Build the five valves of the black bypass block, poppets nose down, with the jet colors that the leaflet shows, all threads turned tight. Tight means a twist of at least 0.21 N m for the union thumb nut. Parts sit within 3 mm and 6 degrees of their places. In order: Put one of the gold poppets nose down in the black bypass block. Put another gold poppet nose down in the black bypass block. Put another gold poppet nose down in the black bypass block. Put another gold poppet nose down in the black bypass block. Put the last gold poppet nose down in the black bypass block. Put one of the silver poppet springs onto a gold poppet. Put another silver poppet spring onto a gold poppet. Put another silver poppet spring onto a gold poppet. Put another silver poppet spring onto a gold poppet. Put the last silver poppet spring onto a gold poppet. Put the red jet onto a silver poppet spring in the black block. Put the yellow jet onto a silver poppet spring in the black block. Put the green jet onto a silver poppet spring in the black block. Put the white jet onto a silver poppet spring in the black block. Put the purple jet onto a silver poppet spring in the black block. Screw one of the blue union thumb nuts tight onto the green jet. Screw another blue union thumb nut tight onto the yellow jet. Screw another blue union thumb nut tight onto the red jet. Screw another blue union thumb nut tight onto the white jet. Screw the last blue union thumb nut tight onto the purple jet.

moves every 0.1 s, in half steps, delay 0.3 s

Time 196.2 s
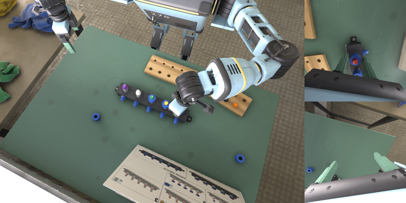C569 R414663381500600500492500600110e378629447 L526680311499600501439500420042e597632340

hold
hold
hold
L500500500500508500500
L500500500500544500500
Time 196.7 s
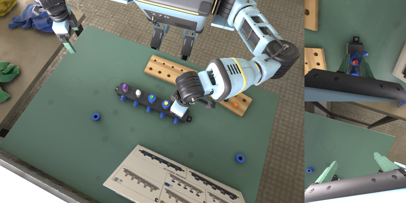C569 R414663381500600500492500600110e378629447 L526680311499600501448500415031e597632340

L500500500500584500500e502504500
L500500500500604500500
L500500500500606500500
L500500500500606500500e498506498
L500500500500606500500
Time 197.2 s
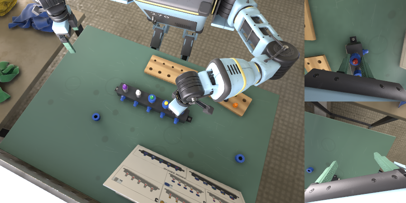C569 R414663381500600500492500600110e378629447 L526680311499600501424500435031e597632339

L500500500500608500500
L500500500500608500500e502506500
L500500500500606500500
L500500500502606500500
L500500500502608500500e500502500
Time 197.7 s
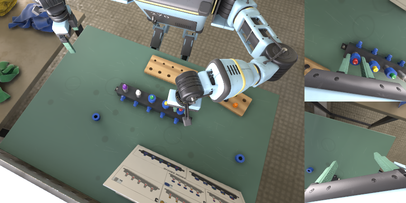C569 R414663381500600500492500600110e378629447 L526680311499600500404499529031e597635339

L500500500502608500500
L500500500502606500500
L500500500502606500500
L500500500502608500500e502502500
L500500500502608500500
